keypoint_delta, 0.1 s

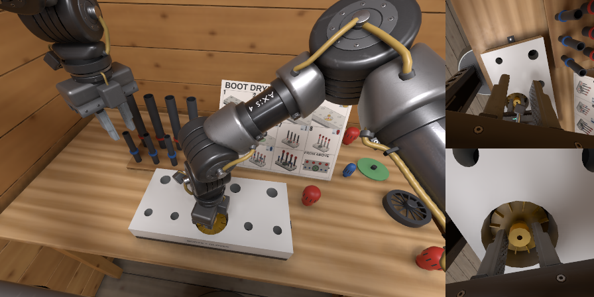R -31 511 225, 0 100 0, 30 0 96, 33. L -216 272 315, 0 100 0, 59 0 81, 28. Base. Camera 579, 0 73 69, 100 0 0

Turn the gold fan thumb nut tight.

R501500500527500499473500502 L500500500 B500500500
